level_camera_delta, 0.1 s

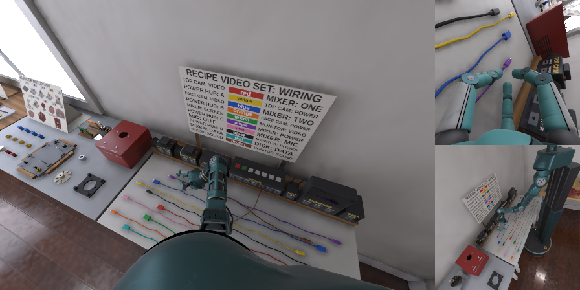R -186 749 413, -79 51 33, 10 -43 90, 21, tips 0 -19 153, 16 9 152, -16 9 153. Base. Head -18 50. Camera 794, 0 76 65, 100 0 0

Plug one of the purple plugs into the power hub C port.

R489503505500500500499t500500500i500500500m500500500 B500500500
